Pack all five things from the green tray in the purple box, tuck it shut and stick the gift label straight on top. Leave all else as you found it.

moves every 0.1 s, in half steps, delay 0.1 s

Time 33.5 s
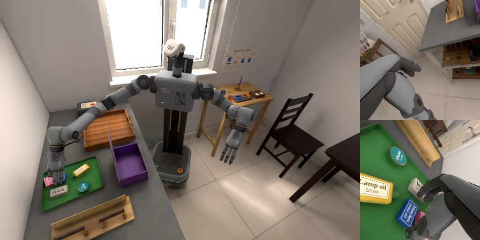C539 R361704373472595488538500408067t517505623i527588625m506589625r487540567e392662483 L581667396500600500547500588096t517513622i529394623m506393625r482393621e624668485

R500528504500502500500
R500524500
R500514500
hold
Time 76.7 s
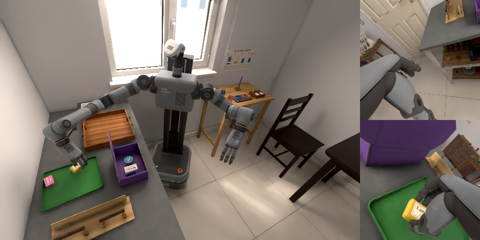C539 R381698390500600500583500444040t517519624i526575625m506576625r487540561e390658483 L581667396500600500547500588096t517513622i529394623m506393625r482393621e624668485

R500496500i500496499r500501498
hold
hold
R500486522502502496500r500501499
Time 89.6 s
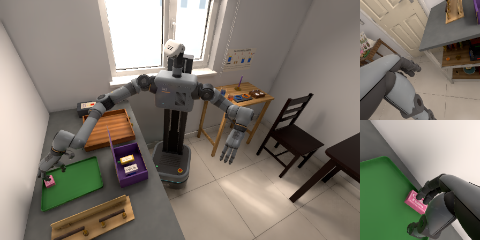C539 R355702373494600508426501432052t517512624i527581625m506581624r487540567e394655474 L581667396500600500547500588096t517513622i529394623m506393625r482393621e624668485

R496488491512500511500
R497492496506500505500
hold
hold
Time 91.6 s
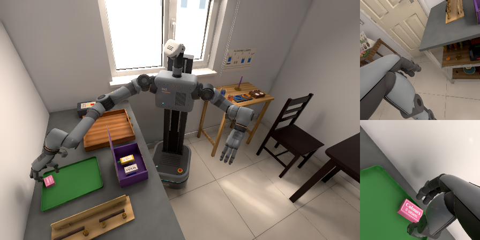C539 R351701370500600500427500432052t517513624i527581625m506581624r487540567e394655474 L581667396500600500547500588096t517513622i529394623m506393625r482393621e624668485

R500520500
R502512501
hold
hold
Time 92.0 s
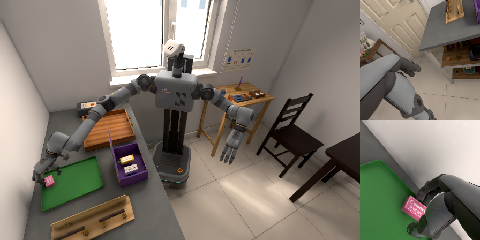C539 R351706370500600500427500432052t517513624i527581625m506581624r487540567e395657474 L581667396500600500547500588096t517513622i529394623m506393625r482393621e624668485

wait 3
R500502500
hold
R503504504
R507504508
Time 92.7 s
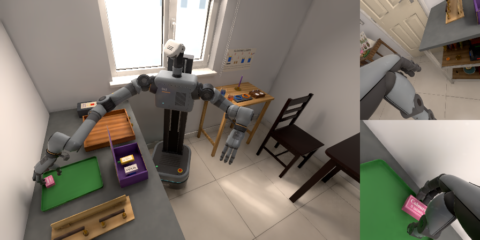C539 R351706370500600500427500432052t517513624i527581625m506581624r487540567e395657474 L581667396500600500547500588096t517513622i529394623m506393625r482393621e624668485

R511502510
R512502511
R513502513
R512502513
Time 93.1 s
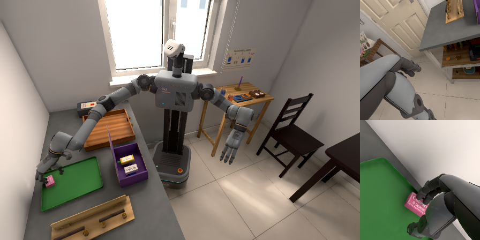C539 R353707372500600500427500432052t517513624i527581625m506581624r487540567e393658477 L581667396500600500547500588096t517513622i529394623m506393625r482393621e624668485

R512504511i500499500
R514504512
R511504510
R504504506501500498500
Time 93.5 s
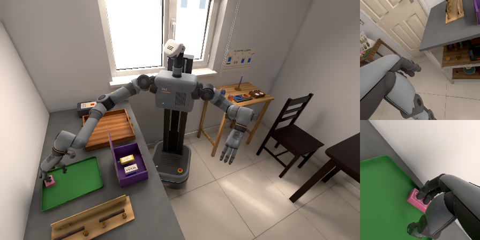C539 R356707374499600500427499432053t517513624i527582625m506581624r487540567e391659481 L581667396500600500547500588096t517513622i529394623m506393625r482393621e624668485

Ri500498500
hold
Ri500498500
R499494497502500501500
R496480494507500504500i500497500
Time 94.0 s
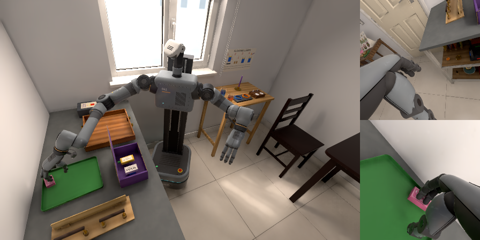C539 R356707375500600499427499432052t517513624i527582625m506581624r487540567e391659482 L581667396500600500547500588096t517513622i529394623m506393625r482393621e624668485

R495472488513500509500i500499500
R493474487518500514500i500501500
R493478487517500515500
R495484488513500513500
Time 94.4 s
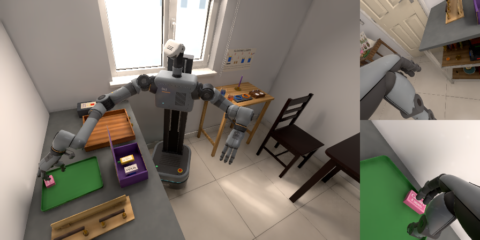C539 R355702373494599508426501432051t517513624i527580625m506581624r487540567e394656476 L581667396500600500547500588096t517513622i529394623m506393625r482393621e624668485

R496490494509500509500
hold
R497498501
hold
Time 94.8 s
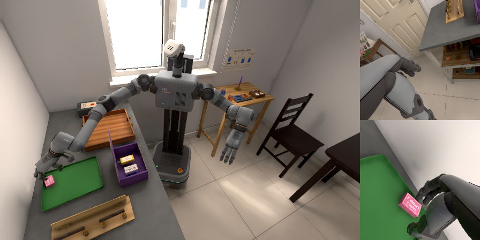C539 R354700372487598515426501432052t517513624i527581625m506581624r487540567e396655471 L581667396500600500547500588096t517513622i529394623m506393625r482393621e624668485

hold
R504488502494498495500
R504474504488498489500
R494466499484500487500
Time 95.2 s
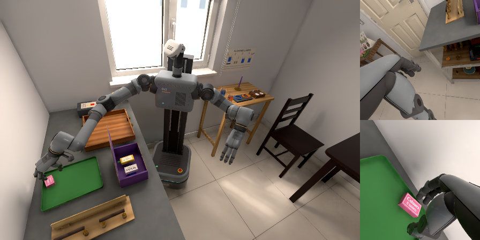C539 R354699372488598513427501432052t517513624i527581625m506581624r487540567e396654472 L581667396500600500547500588096t517513622i529394623m506393625r482393621e624668485

R485468490482502486500
R481488488486500488500
R484508492491498491500
R490512497
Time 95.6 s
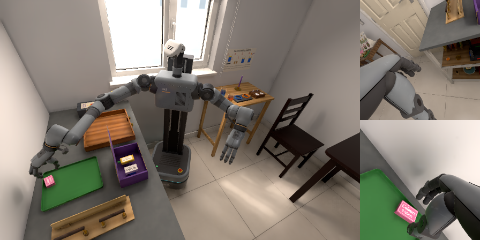C539 R352693370497600502427499432052t517513624i527581625m506581624r487540567e393653475 L581667396500600500547500588096t517513622i529394623m506393625r482393621e624668485

R496504500498500499500
hold
hold
R502518501
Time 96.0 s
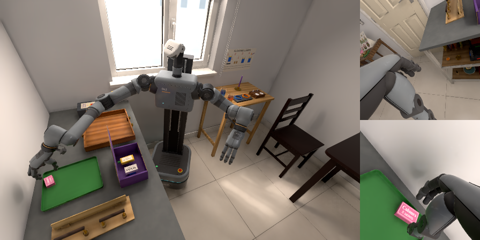C539 R351695370500600500427500431052t517513624i527581625m506581624r487540567e393654474 L581667396500600500547500588096t517513622i529394623m506393625r482393621e624668485

R502536501
R502542501501502498500
R500536500
R501530498
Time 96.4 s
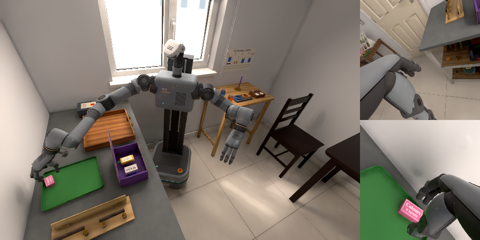C539 R351701370500600500427500432052t517513624i527581625m506581624r487540567e394656474 L581667396500600500547500588096t517513622i529394623m506393625r482393621e624668485

R500522500
hold
hold
R500500500
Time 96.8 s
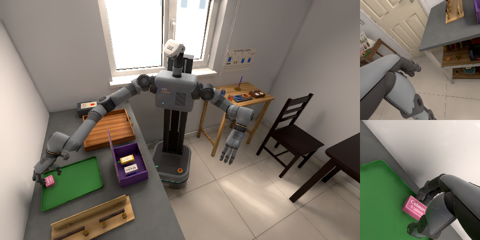C539 R351706370500600500427500432052t517513624i527581625m506581624r487540567e396658474 L581667396500600500547500588096t517513622i529394623m506393625r482393621e624668485

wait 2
R502502501
hold
R500502500
R500502500
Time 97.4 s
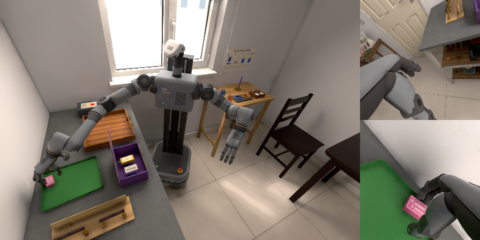C539 R351706370500600500427500432052t517513624i527581625m506581624r487540567e396658474 L581667396500600500547500588096t517513622i529394623m506393625r482393621e624668485

R506502505
R510504512
R512502513
R512502513
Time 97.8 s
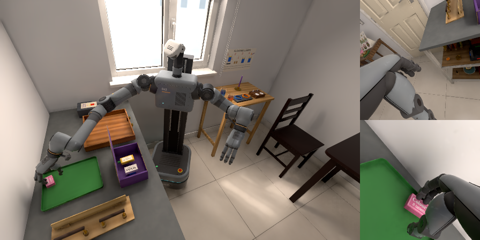C539 R352707371500600500427500432052t517513624i527581625m506581624r487540567e395659476 L581667396500600500547500588096t517513622i529394623m506393625r482393621e624668485

R512502511
R514504512
R513504513i500499500
R512504513
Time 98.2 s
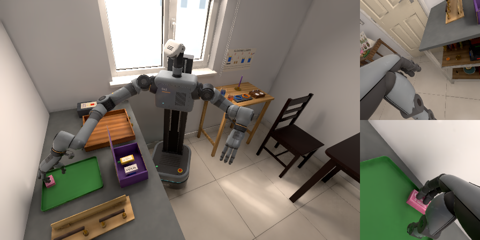C539 R355707373500600500427500432052t517513624i527582625m506581624r487540567e393660480 L581667396500600500547500588096t517513622i529394623m506393625r482393621e624668485

hold
Ri500498500
hold
hold
R497486496505500503500i500498500
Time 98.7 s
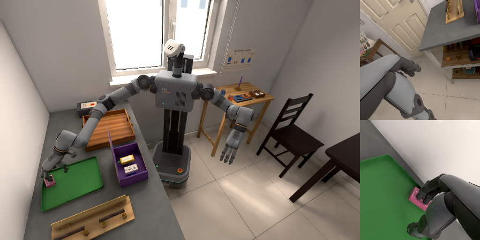C539 R357707375500600499427500432052t517513624i527582625m506581624r487540567e392660482 L581667396500600500547500588096t517513622i529394623m506393625r482393621e624668485

R495474493511500505500
R491470487514498512500
R491476487519498516500i500501500
R492480489517500515500
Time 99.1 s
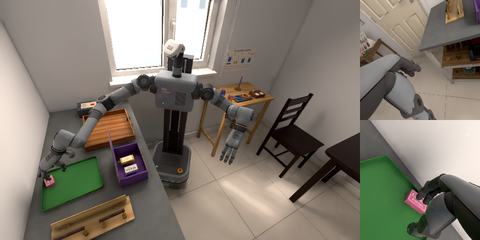C539 R355703373495600506427501432052t517513624i527580625m506581624r487540567e393658477 L581667396500600500547500588096t517513622i529394623m506393625r482393621e624668485

R496486491512500513500
R497492496
hold
hold
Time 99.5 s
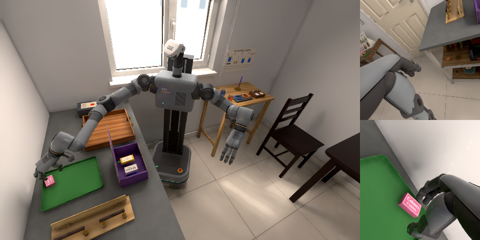C539 R354700372487598515427501432052t517513624i527581625m506581624r487540567e397655471 L581667396500600500547500588096t517513622i529394623m506393625r482393621e624668485

hold
R503488504494498495500
R501476507488498492500
R491468500484500487500
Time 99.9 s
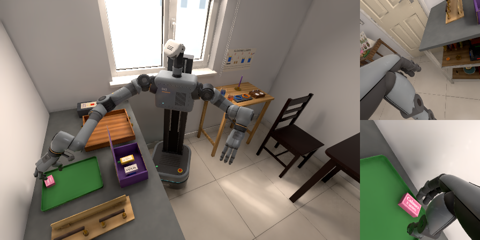C539 R354699372488598513427500431052t517513624i527581625m506581624r487540567e396655472 L581667396500600500547500588096t517513622i529394623m506393625r482393621e624668485

R485472490483502485500
R483488485487500487500
R488508489491498491500
R494512495
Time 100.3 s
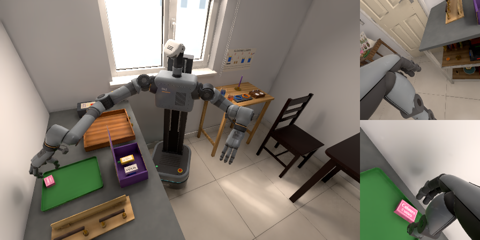C539 R352694371498600502427500431052t517513624i527581625m506581624r487540567e394654474 L581667396500600500547500588096t517513622i529394623m506393625r482393621e624668485

hold
R500498500498500499500
R500498500
R497504501
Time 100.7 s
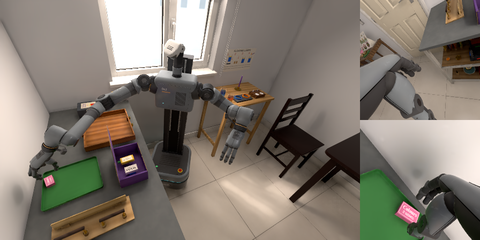C539 R351695370500600500428500431052t517513624i527581625m506581624r487540567e394655474 L581667396500600500547500588096t517513622i529394623m506393625r482393621e624668485

R495522497
R493540496500502500500
R493546496
R493542496
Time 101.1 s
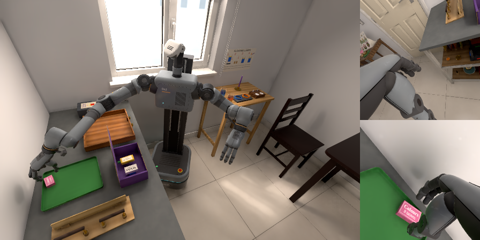C539 R350699369500600500427500431052t517513624i527581625m506581624r487540567e395656473 L581667396500600500547500588096t517513622i529394623m506393625r482393621e624668485

R496534498
R500526500
hold
R500504500
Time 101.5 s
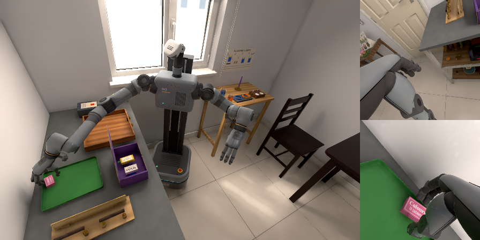C539 R349707369500600500427500431052t517513624i527581625m506581624r487540567e397658472 L581667396500600500547500588096t517513622i529394623m506393625r482393621e624668485

R504500504
R511500510
R513498513
R513500513
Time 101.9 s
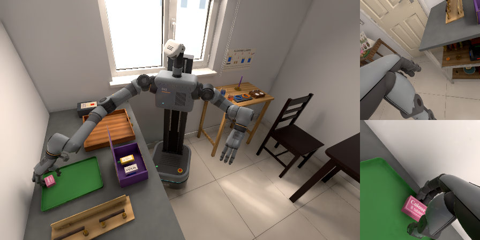C539 R350708370500600500427500431052t517513624i527581625m506581624r487540567e396659474 L581667396500600500547500588096t517513622i529394623m506393625r482393621e624668485

R513500513501500498500
R512500511
R511500510
R509498509
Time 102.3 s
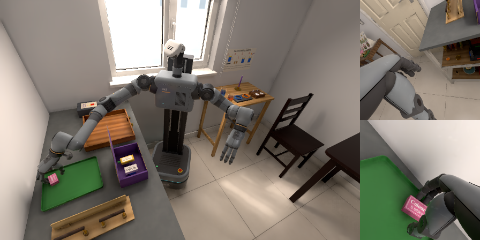C539 R353708372500600500427500432052t517513624i527581625m506581624r487540567e394660478 L581667396500600500547500588096t517513622i529394623m506393625r482393621e624668485

R504488504504500502500t500504500i500498500m500498500r500500499e493488501
R499474497506500505500t501508499i500496499m500496499r500500497
R496468491512500513500t500500499i500499500m500500501r500501500
R498474490519500516500t500498500m500501500r500500501
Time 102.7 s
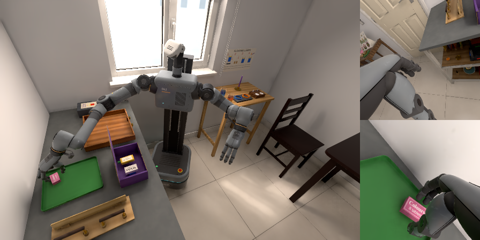C539 R354705373498600502427500432047t517516624i527579624m506580624r487540566e393659478 L581667396500600500547500588096t517513622i529394623m506393625r482393621e624668485

R499480493517500515500
R500486496512500511500
R499492497507500508500t500499500
R500496500503500504500
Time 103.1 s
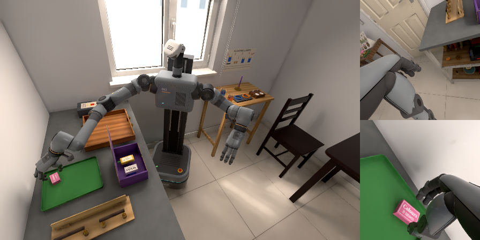C539 R353701372488598513427500432050t517514624i527580625m506580624r487540567e396656472 L581667396500600500547500588096t517513622i529394623m506393625r482393621e624668485

hold
hold
R500516500
R500530500
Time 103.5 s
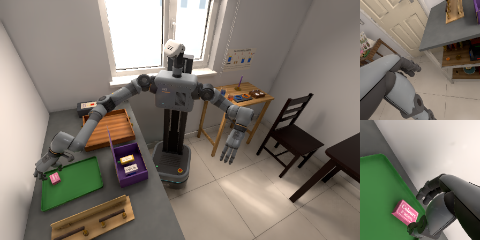C539 R353700372487598515427500432050t517513623i527580625m506581624r487540567e396655471 L581667396500600500547500588096t517513622i529394623m506393625r482393621e624668485

R500536500500498500500
R500534500
R500530500
R500524500
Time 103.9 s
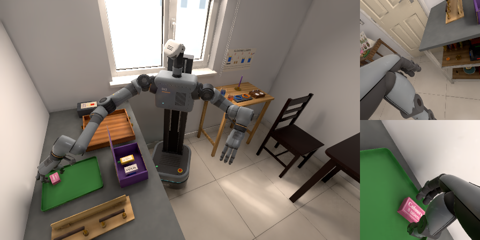C539 R353707372486598515427500431050t517513623i527580625m506581624r487540567e398658471 L581667396500600500547500588096t517513622i529394623m506393625r482393621e624668485

R500514500
hold
hold
Rt500503500i500497500m500498500
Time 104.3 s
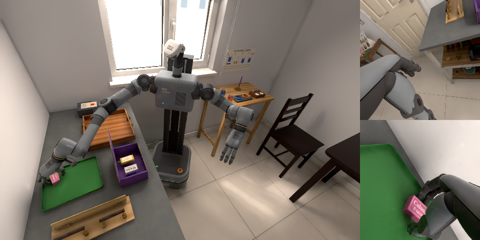C539 R353710372487598514427500431050t517513623i527580625m506580624r487540567e399659471 L581667396500600500547500588096t517513622i529394623m506393625r482393621e624668485

R499500502t500509500i499492500m500492500
Rt500512500i499488500m500488500
Rt500511500i499489500m500488500
Rt500502500i500498500m500499500
Rt501506499i500499499m500500499r500500498
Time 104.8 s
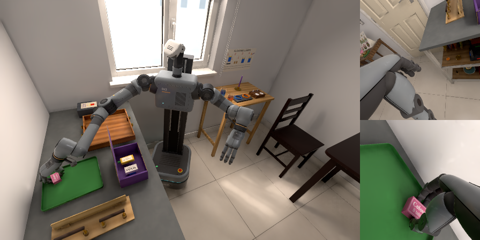C539 R353710372486598514427500431032t517522624i526571625m506571625r487540567e398659471 L581667396500600500547500588096t517513622i529394623m506393625r482393621e624668485

R500498500t501509498i500498499r500500497
R500484500t501508498m500498499
R500468500t501509498i499494499m500494499r500500497
R500456500t500508499r500500497
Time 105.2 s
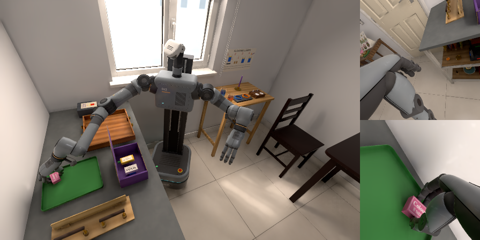C539 R353708372486598514427500431032t517524623i526572625m506572624r487540564e398659471 L581667396500600500547500588096t517513622i529394623m506393625r482393621e624668485

R502452501r500500497
R501458498m500496499r500500497
R500470500
R500484500t501509498r500501497
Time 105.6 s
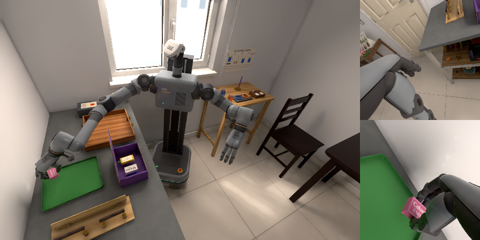C539 R353699372486598514427500431031t516523624i526571625m506571624r487540560e396656471 L581667396500600500547500588096t517513622i529394623m506393625r482393621e624668485

hold
hold
R500500500r500501499
R502496501
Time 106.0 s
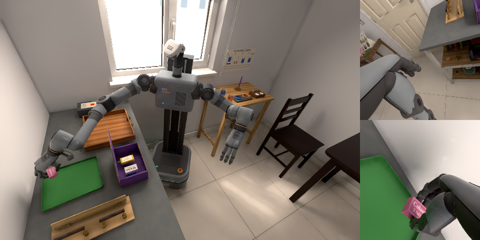C539 R353698372487598514427500431031t516523623i526571625m506571624r487541558e396655471 L581667396500600500547500588096t517513622i529394623m506393625r482393621e624668485

R511474505500492500500
R521450508498482499500
R533426515498472499500e464474540
R542412519498466499500
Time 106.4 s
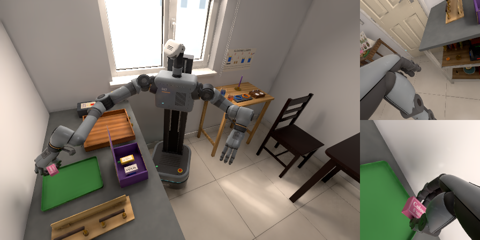C539 R356691373485598512434500425031t516523623i526571625m506571624r487542557e394654475 L581667396500600500547500588096t517513622i529394623m506393625r482393621e624668485

R551406519498464499500
R557408520498464499500
R563412521498466499500
R569416524500468500500
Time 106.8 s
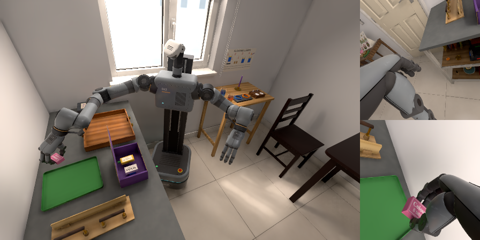C539 R368671377482598506456497410031t516523623i526571625m506571624r487542557e386648484 L581667396500600500547500588096t517513622i529394623m506393625r482393621e624669485

R572420525499468502500
R578422524498470504500
R580430523498472504500e493472510
R584432525498474504500e495470506
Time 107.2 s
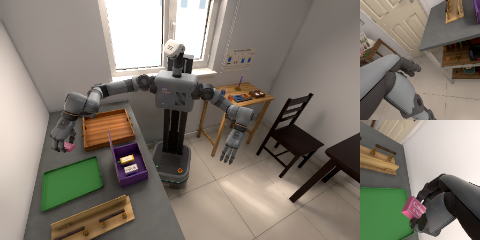C539 R384654383478598500478495403031t516523623i526571625m506571624r487542557e383642489 L581667396500600500547500588096t517513622i529394623m506393625r482393621e624669485

R588438525497476505500
R591442524499478506500
R593450525499480506500
R597456525499480506500
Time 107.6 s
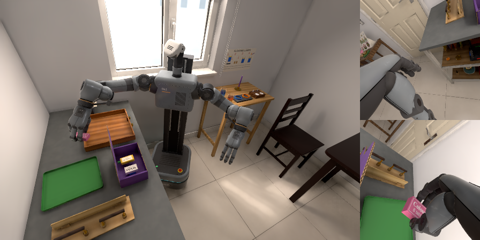C539 R403640388474596494496493400031t516523623i526571625m506571624r487542557e383637489 L581667396500600500547500588096t517513622i529394623m506393625r482393621e624668485

R600464524502482505500
R603472523502482505500
R604488521502484505500
R605504519503484504500
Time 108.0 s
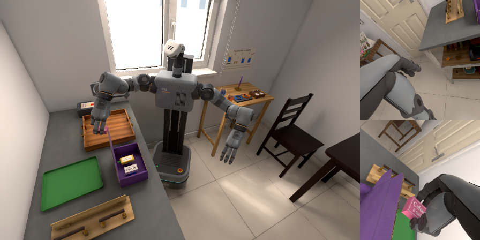C539 R425634393470595490510493401031t516523623i526571625m506571624r487542557e385636483 L581667396500600500547500588096t517513622i529394623m506393625r482393621e624668485

R598526514504486502500
R589550509504486502500
R570576504503484499500
R550592499504484497500
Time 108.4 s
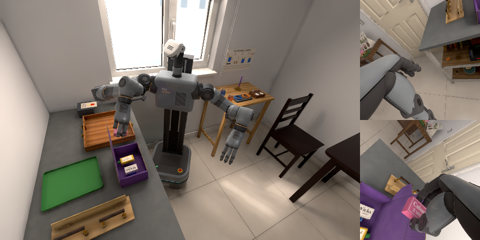C539 R445641396469594489521495402031t516523623i526571625m506571624r487542557e390638474 L581667396500600500547500588096t517513622i529394623m506393625r482393621e624668485

R530602493504486496500e498540513
R518606491505486494500
R508606488506486492500
R504604488506486492500
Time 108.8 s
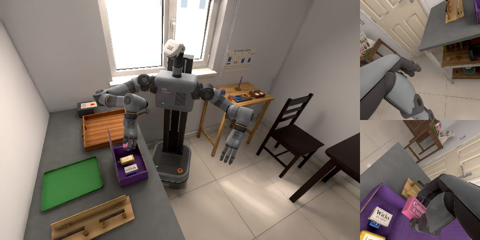C539 R452664394473596490532499405031t516523623i526571625m506571624r487542557e391647476 L581667396500600500547500588096t517513622i529394623m506393625r482393621e624668485

R501602489505486491500
R499594488505488491500
R497572492504490493500
R496546494501494494500
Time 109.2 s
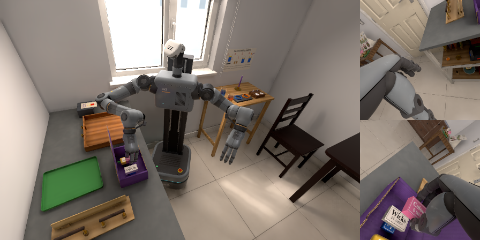C539 R452685391480598492541501409031t516523623i526571625m506571624r487542557e390656481 L581667396500600500547500588096t517513622i529394623m506393625r482393621e624668485

R499524497
hold
hold
hold
R496518500500498500500
